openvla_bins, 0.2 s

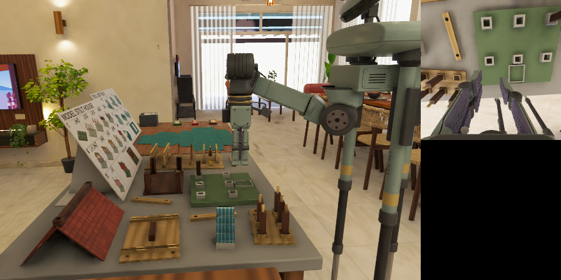R 80 46 849, 1 97 25, -1 -25 97, 31. Base. Camera 384, -2 -97 -24

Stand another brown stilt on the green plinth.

153 139 100 128 133 128 66 128 128 128
